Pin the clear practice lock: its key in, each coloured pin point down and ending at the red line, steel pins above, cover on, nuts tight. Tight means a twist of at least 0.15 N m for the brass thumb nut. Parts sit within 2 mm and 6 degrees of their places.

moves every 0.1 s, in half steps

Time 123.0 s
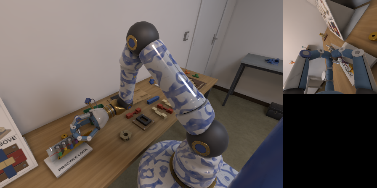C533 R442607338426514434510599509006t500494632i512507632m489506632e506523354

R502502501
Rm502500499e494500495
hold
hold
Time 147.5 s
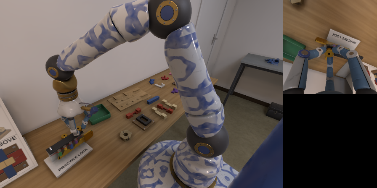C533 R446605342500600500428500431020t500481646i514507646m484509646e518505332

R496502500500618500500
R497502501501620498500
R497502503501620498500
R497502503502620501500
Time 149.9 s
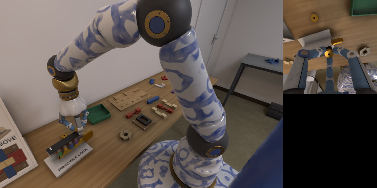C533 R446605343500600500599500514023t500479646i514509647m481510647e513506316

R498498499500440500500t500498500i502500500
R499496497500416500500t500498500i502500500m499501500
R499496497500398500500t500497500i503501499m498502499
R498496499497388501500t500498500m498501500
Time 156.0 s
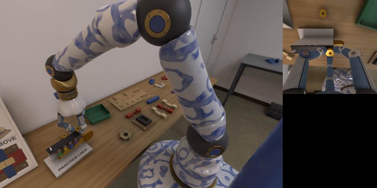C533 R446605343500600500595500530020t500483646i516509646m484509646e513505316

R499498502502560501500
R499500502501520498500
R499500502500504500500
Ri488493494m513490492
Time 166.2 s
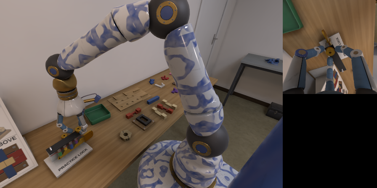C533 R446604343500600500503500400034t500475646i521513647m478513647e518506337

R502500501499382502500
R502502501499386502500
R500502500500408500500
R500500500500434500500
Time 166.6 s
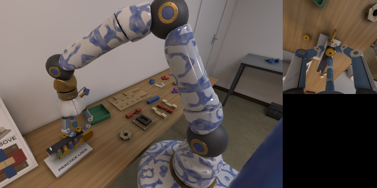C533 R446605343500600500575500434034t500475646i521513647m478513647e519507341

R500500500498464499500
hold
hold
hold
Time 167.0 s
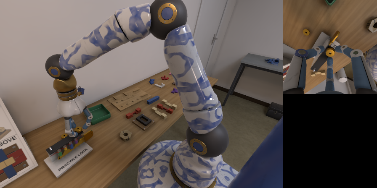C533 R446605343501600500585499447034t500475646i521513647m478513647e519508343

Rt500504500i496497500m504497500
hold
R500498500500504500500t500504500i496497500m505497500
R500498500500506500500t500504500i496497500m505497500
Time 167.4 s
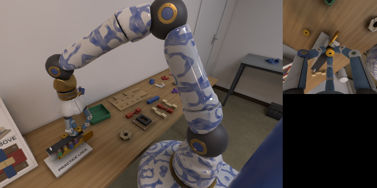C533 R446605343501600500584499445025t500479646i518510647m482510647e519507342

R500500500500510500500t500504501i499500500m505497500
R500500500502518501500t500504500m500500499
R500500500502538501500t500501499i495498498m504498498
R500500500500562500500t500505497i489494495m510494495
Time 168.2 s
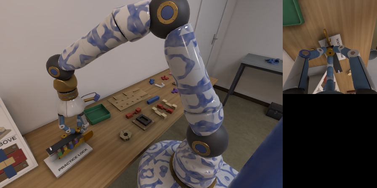C533 R446605343500600500495500400020t500482646i517508646m486509646e519506337

R500500500503618499500t500511495
R500498500501616498500i483494492
R500498500500618500500
R500500500502618501500
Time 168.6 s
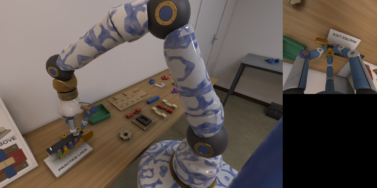C533 R446605343500600500419500442020t500482646i517508646m485509646e518505332

R500500500503616499500
R500500500501618498500
R500500500500618500500
R500500500502618501500
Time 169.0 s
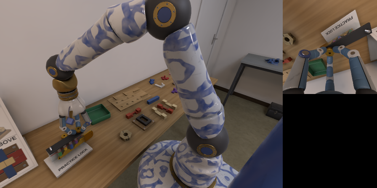C533 R446605343500600500404500527020t500482646i516508646m485509646e517505328

R498500499502618501500
R498498499500616500500
R500498500500616500500
R500500500503618499500
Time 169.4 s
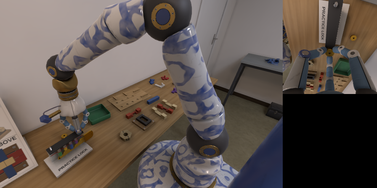C533 R446605343500600500461500592020t500482646i516508646m484508647e516505325

R498500499503618499500
R497500501500618500500e491502476
R499500502502616501500
R500498500502616501500
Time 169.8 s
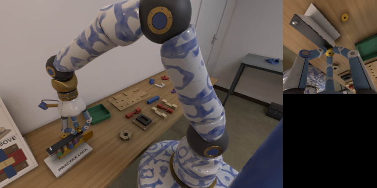C533 R446605343500600500547500588020t500482646i515508646m484508647e514505320

R499498502502618501500
R497500501501618498500
R497500501501612498500
R499498502502600501500
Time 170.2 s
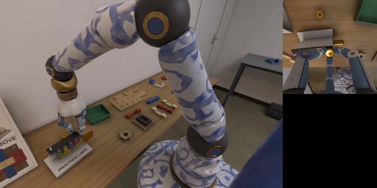C533 R446605343500600499598500521020t500483646i515509646m484509647e513506316

R500498500502560501500
R500500500500520500500
Ri485492492m516489491
hold
Rt500508496i489494494m512492494
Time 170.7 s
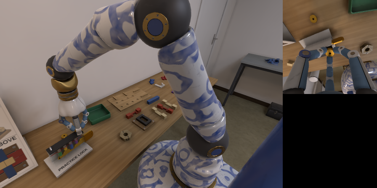C533 R446605343500600499600500503020t500483646i515509646m484509647e513506315

R499498502500498500500t500503499i496498498m504497498
R499498502500492500500t500499500i500501500m500501500
R500500500500480500500t500499500i501501500m499501500
R500500500500466500500t500498500i501500500m499501500
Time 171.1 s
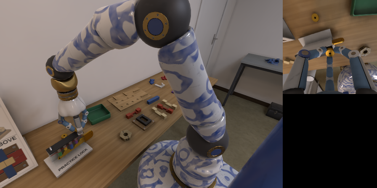C533 R446605343500600500599500514024t500481646i517511647m482510647e513506315

R500498500500440500500t500498500i502500500m499501500
R500498500500416500500t500495500i505502500m496503500
R500498500500398500500m497502499
R500498500497388501500
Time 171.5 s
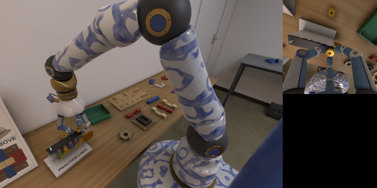C533 R446605343500600500568500573033t500476646i521512647m479512647e514505318

R500500500497384501500
R502500501499384502500
R500500500500382500500
R500500500498382499500
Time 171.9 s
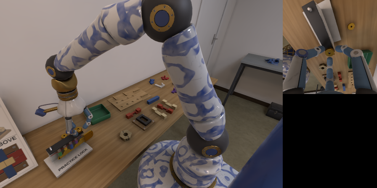C533 R446605343500600500486500599034t500476646i522513647m478512646e515505322

R500500500498382499500
R500500500498382499500
R500500500498384499500
R500500500497384501500
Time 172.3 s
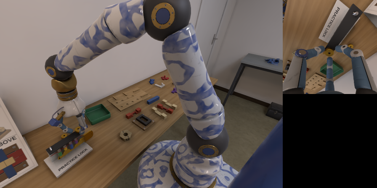C533 R446605343500600500414500551034t500476646i522513647m478512646e516505326

R502498501497382501500
R500498500498382499500
R500500500500382500500
R500500500499384502500
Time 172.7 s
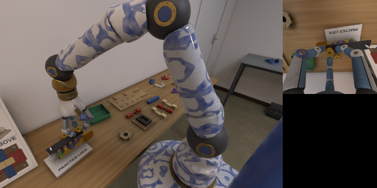C533 R446605343500600500407500464034t500476646i522513647m478512646e517505330

R500500500497384501500
R500500500498382499500
R500500500500382500500e503502512
R500498500499382502500
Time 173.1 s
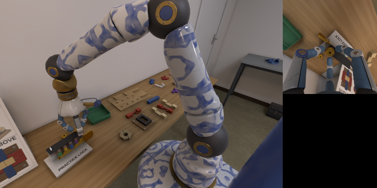C533 R446605343500600500470500404034t500476646i522513647m478512646e518505334

R500498500497382501500
R500500500498384499500
R502502501500384500500
R500502500499386502500
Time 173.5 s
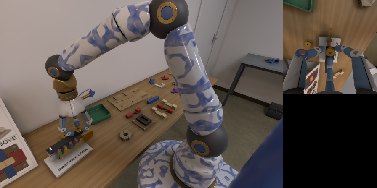C533 R446605343500600500556500417034t500475646i522513647m478512646e519506339

R500500500499406502500
R500500500500434500500
R500500500500466500500
R500500500500490500500
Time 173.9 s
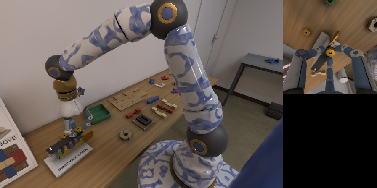C533 R446605343500600500585500447034t500475646i522513647m478512646e519507342

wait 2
Rt500502500i497498499m502499500
Rt500504500i495497499m504498500
R500498500500502500500i495497500m504498500
R500498500500506500500t500504500i496498500m504498500
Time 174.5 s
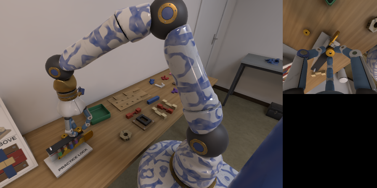C533 R446605343500600500584500446027t500479646i518511646m481511647e519507342

R500500500500510500500t500504500i501500500m504498500
R500500500500518500500t500504500i501500499m504498500
R500500500500540500500t500504500m501500500
R500500500500562500500t500503499i493497498m505497498
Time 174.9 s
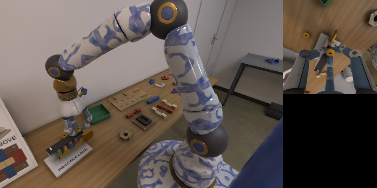C533 R446605343500600500574500432023t500482647i519510646m484510647e519507341

R502500501500586500500t500507496i487493495m510492494
R502500501500606500500t500511494i483491492m515490491
R500500500501616498500
R500500500501618498500i485492493m514492492
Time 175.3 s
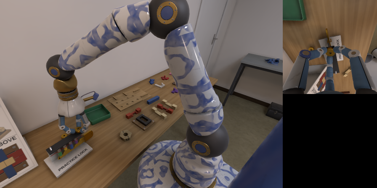C533 R446605343500600500507500400020t500483646i517509646m484508646e518506337

R501500498503616499500
R501498498503616499500
R500498500500616500500
R500500500500616500500
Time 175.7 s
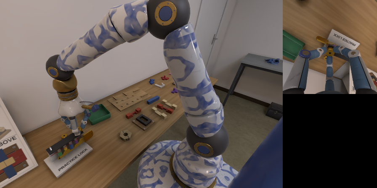C533 R446605343500600500427500432020t500482646i517509646m484508646e517505332

R498500499503616499500
R498500499503618499500
R498500499502618501500
R498500499502616501500
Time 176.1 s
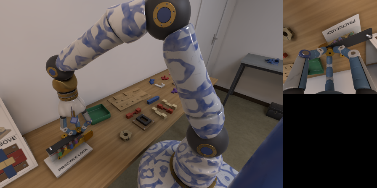C533 R446605343500600500401500515020t500482646i516509646m484508646e516505328

R498500499500616500500
R498498499500616500500i487493493m514494493
R498498499503610499500
R498500499503602499500
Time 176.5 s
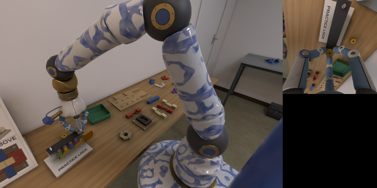C533 R446605343500600500447500585020t500482646i516509646m484508646e515505325

R497500501502594501500
R499498502502588501500
R497498501500582500500
R497500501500576500500
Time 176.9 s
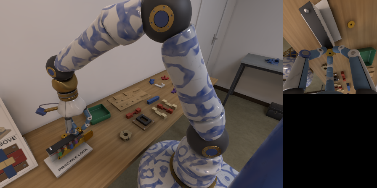C533 R446605343500600500505500600021t500482646i517507646m484509646e515505322

R499500502502572501500m514490492
R499498502502570501500i486497494m513487492
R499498502500568500500
R499500502501568498500i485500494m510484492
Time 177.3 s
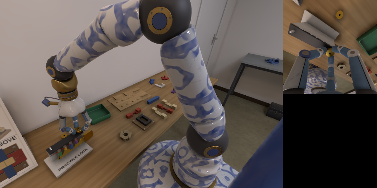C533 R446605343500600500561500579020t500483646i516504645m486513646e514505320

R500500500501568498500i486501495m509482492e493502481
R501498498502568501500t500510495i489504497m507482493
R501498498502570501500t500512495i487504496m508480492
R501500498500568500500m508479492
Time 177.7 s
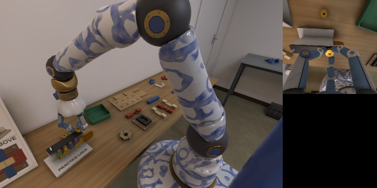C533 R446605343500600500593500537020t500482646i516505645m486514646e513506316

R499500497500558500500t500511495
R499500502501548498500t500511494i486499494m511484491
R502500501501528498500t500510495i484497493m515493492
R504500500t500508496i484496492m515502495
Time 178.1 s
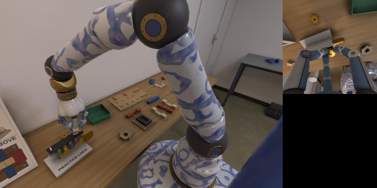C533 R445605343500600500600500504016t500486644i516509646m485495642e512506314

Ri484495492m511508499
R507502499500500500500i483494492m511510500
R507502499t500506497i483493491m512511499
Rm512513499
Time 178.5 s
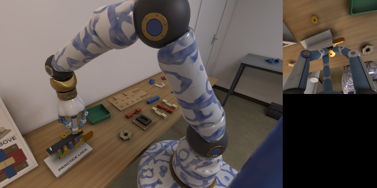C533 R445605343499600500600501503015t500488644i517508646m486495642e512506314

Rt500505498i483492491m513514499
Rm514515499
Rt499504498i483491490m514515498
hold
Rt499503499i484492491m515514498
Rt499499500i489496495m511514499
Rt499496502i494499498m506514501
Rt500497501i495499498m502507501
Rt500501500i498500500m501503501
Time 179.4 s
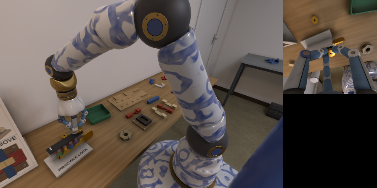C533 R445605343499600500600501502016t500485645i516505644m485495642e513506314

Ri500501500m500501500
Rt500501499i501501500m499502501
Rt500500499i501502500m498503501
Rt500499499i502502500m497504501
Rt500495500i504504501m493508502
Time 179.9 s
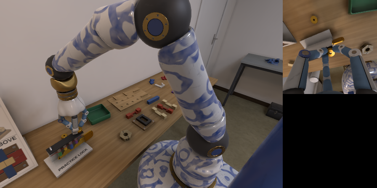C533 R446605343499600500600501503020t500484644i519506645m484494642e513506314

Rt500492501i505507501m491513504
Rt500491502i504506502m490515505
Rt500495502i501503501m496514503
R500500500500498500500i499501501m501507501
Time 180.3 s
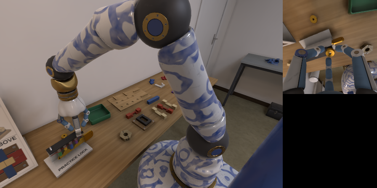C533 R446605343500600500600500503036t500475646i523512646m475512646e513506314

R500500500500492500500
R500500500500482500500m502500500
R500500500500466500500
R500500500500450500500m501500500
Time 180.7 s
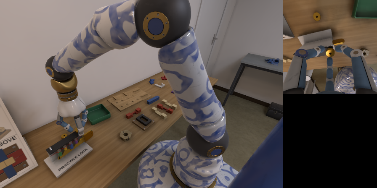C533 R446605343500600500597500523034t500475647i522512647m478512646e513506315

R502498501498430499500
R500498500498412499500
R500500500499400502500
R500500500499390502500
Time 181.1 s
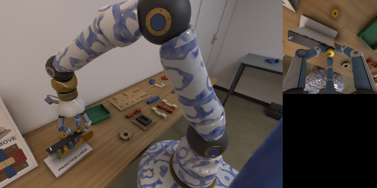C533 R446605343500600500560500580034t500475647i522512647m478513646e514505318

R500498500498386499500
R500500500498388499500
R500500500498408499500
R502500501500434500500
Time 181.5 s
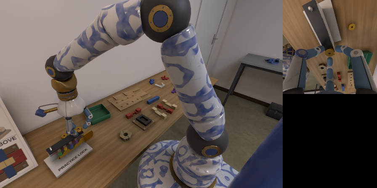C533 R446605343500600500489500599034t500475647i522512647m478513646e515505322

R500500500499464502500
hold
hold
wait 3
R501502498t500505500i496498500m504498500
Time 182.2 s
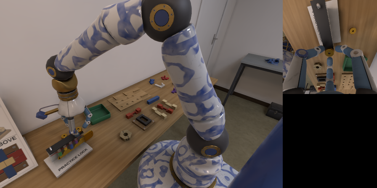C533 R446605343500600500479500598034t500475647i522512647m478513646e515505323

R501502498500502500500
Rt500505500i495498500m504498500
R502500501500504500500t500505500i495497500m504498500
R502500501500510500500t500505500m504498500
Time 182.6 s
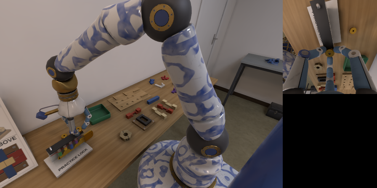C533 R446605343500600500481500598025t500480647i517510647m482511647e515505323

R500500500500518500500t500501499i499499499m501499499
R500500500501534498500t500505497i493496496m506496497
R500500500501546498500t500510495i487493493m511492494
R500500500500546500500t500512494i484492491m514490492
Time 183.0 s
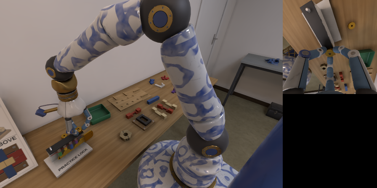C533 R446606343501600500505500600021t500482646i516508646m484511646e514505322

R500500500500542500500t500511495i484494492
R500498500502550501500
R500498500502562501500i483496492m511488493
R502498501500566500500i483498492m510486493
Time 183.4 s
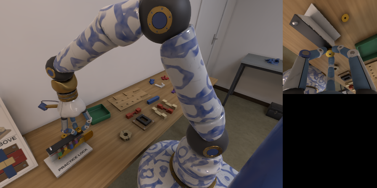C533 R446606343500600500543500590020t500483646i516504646m487514646e514505320

R503498499500566500500i483500493m509484493
R503498499500560500500i483503494m507482493
R503498499500548500500i482504494m506479493
R501498498501528498500i483505494m505478492
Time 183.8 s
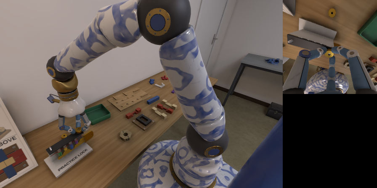C533 R446606343500600500577500563019t500482646i512507645m487515646e514505318

Rt500512495i488501495m506478492
hold
hold
Ri491499496
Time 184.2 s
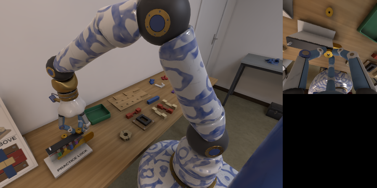C533 R446606343501600500580500560019t500482647i509511644m486514646e513505318

R499500497i495496497
hold
Ri496495498
Rt500508497i498497499m507491496
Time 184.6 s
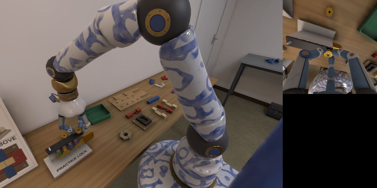C533 R446606343501600500580500560019t500481647i508510644m486514646e513505318

Rt500501500i499500500m501498500
Rt500499500i500501500m499500500
Rt500499500i501501500m498500500
Rt500498499i502501499m498500499
Rt500498500i503501500m497500500
Rt500496500i507502501m494500500
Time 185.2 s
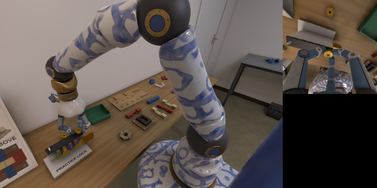C533 R446606343501600500580500560024t500478647i511512644m484516646e513505318

Ri508501502m493498500
Ri508501502m496498501
Ri506500501m499498500
hold
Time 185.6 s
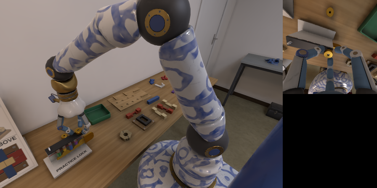C533 R446606343501600500580500560034t500475647i519513646m478514647e513505318

hold
R502498496t500506499i497498500m503497500
R503498493
R504500495500502500500t500505500m503497501
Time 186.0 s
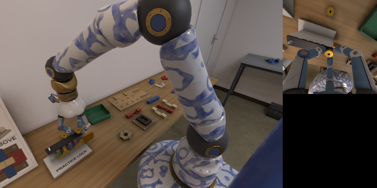C533 R446605342500600500580500560028t500479646i519511646m480512646e514505318

Rt500499500i497498500m504498500
R500500500500502500500t500499500i497498501m505498500
R500500500i497498501m501500500
R500500500500504500500i496497500
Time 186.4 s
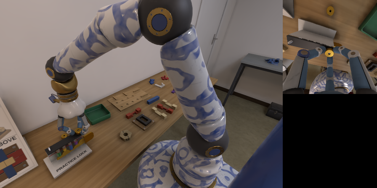C533 R447605342500600500581500559024t500479647i516510647m482511647e514505317

R500500500500506500500i497498499
R500500500500514500500t500507497i492495495m510494495
R500500500500524500500t500512495i486492491m517490491
R500500500500528500500t500512495i485491491m517490491
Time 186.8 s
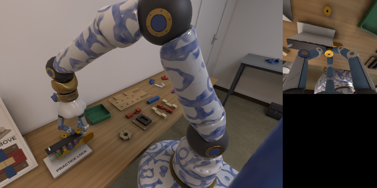C533 R447606342501600500587500550020t500481646i514508646m484511646e514505317

R500498500502530501500i485492492
R500498500502530501500t500512494i483492490m516487490
R500498500500528500500t500511495i483493491m514486491
R500498500500522500500t500513494i481493490m515484490
